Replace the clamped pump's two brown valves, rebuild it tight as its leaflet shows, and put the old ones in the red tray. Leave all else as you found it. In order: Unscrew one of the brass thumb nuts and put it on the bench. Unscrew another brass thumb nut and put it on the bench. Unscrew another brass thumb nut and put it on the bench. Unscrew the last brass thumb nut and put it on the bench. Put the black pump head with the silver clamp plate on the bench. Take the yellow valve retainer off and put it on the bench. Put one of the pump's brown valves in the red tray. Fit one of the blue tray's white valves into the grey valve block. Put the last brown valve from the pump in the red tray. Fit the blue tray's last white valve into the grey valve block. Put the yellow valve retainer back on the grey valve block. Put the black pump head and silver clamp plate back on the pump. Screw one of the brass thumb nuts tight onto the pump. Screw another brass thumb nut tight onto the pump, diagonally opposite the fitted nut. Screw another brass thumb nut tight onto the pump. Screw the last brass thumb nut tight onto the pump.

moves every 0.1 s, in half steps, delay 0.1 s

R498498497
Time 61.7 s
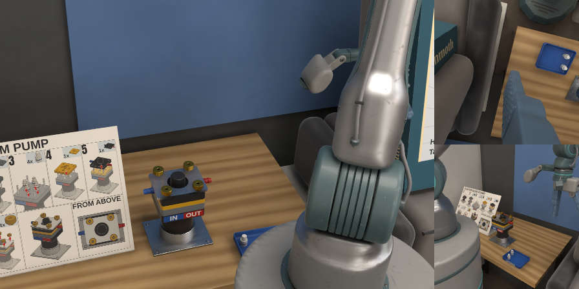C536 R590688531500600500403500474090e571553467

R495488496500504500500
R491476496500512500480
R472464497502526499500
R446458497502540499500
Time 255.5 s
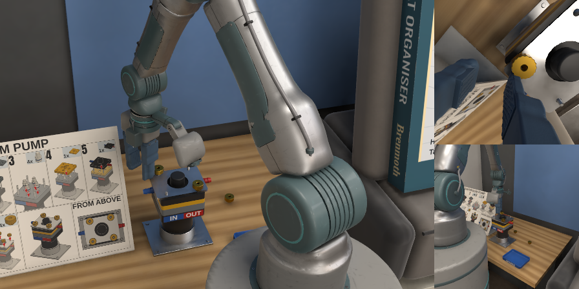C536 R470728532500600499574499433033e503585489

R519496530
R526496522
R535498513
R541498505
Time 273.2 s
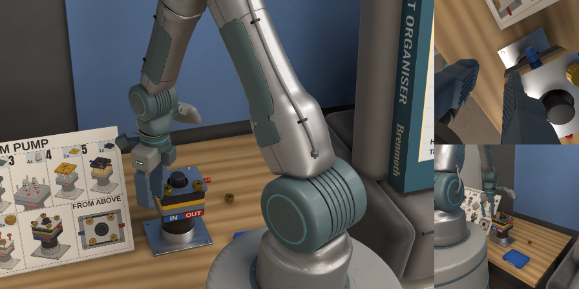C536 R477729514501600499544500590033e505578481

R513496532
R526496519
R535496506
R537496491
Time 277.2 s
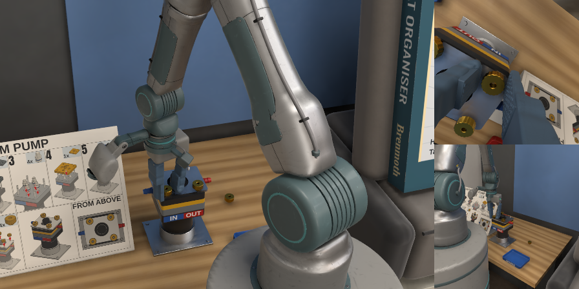C536 R480729513500600500424500436030e506578482

R509498496500416500482
R509498499499452498500
R507498503499484498500
hold
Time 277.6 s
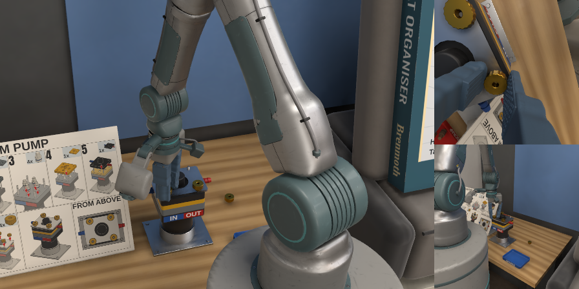C536 R482729514500600500464500407024e507577481

hold
hold
hold
R500496500500534500500
R497496502500570500500
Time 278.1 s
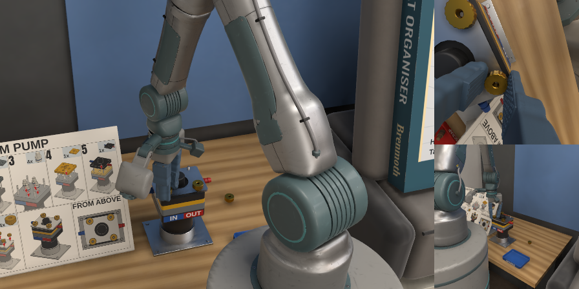C536 R482729514500600500464500407023e507577482

R496496505500596500500
R497496507503608501500
R498496508503616501500
R501496509503616501500
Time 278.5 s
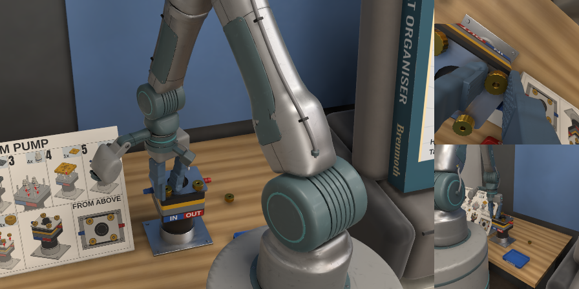C536 R480729515500600499415500448023e507578482

R504496509503616501500
R505496508502616499500
R507496507502618499500
R509496506502618499500
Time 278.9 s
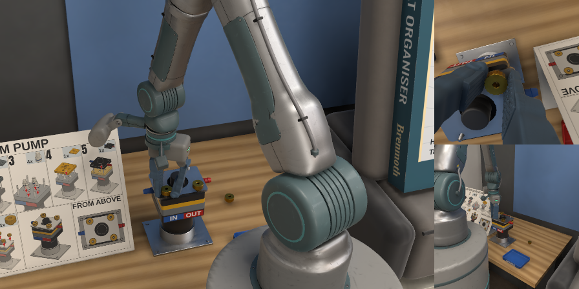C536 R480729517500600499405500531023e507579483

R512496504502616499500
R514496503502614499500
R513496501502602499500
R511496498501584497500
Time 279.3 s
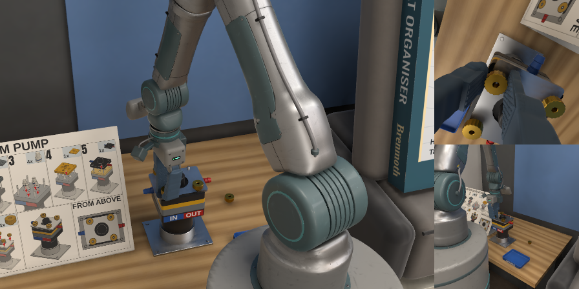C536 R482729519499600500463500593023e508579484

R508496497499548498500
R505496497500518500500
R502496496
hold
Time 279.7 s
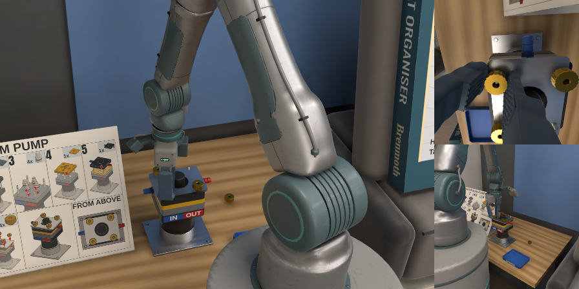C536 R483729519500600500501500600023e508578484

R502496496500500500510
R502496499500500500508
R501496502500494500500
R498496501500470500500
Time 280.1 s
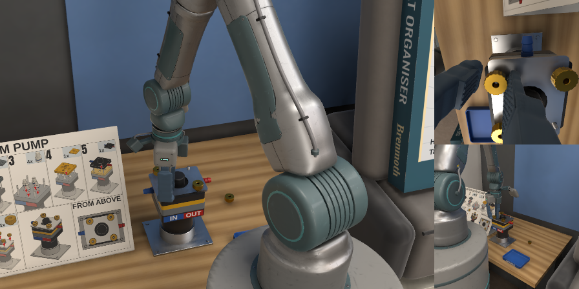C536 R483729520500600500501500600033e508579484

R494496502500440500500
R492498498500416500500
R491498494500402500500
R492498491500398500500
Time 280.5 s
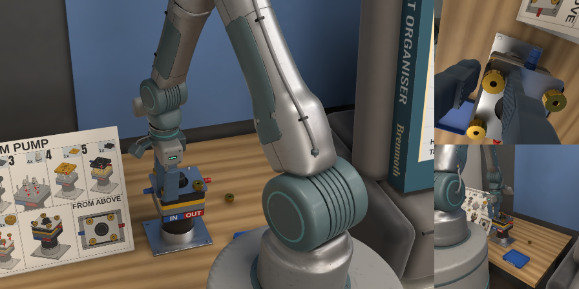C536 R481729520500600500455500589031e508579484

R494498490500396500500
R496498486498396501500
R498498485498396501500
R500496486500398500500
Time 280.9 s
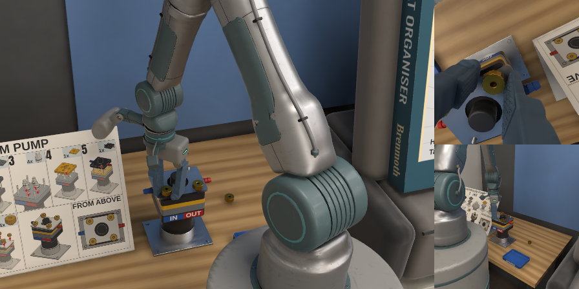C536 R479729517501600500405501532031e506579483

R503496486500400500500
R504498488498410501500
R505498490498426501481
R507498496498456501500
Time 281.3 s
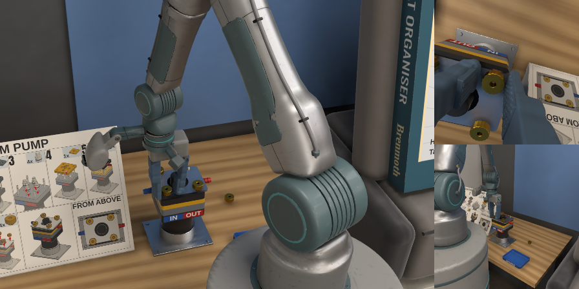C536 R479729515500600500407500463031e506578482

R509498499
hold
hold
hold
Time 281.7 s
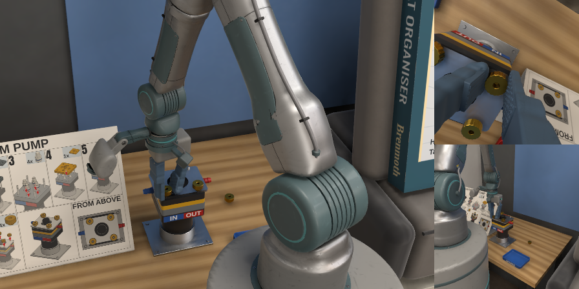C536 R480729515500600499413499451022e507578482

R502496499502500499500
hold
hold
R501496502502528499500
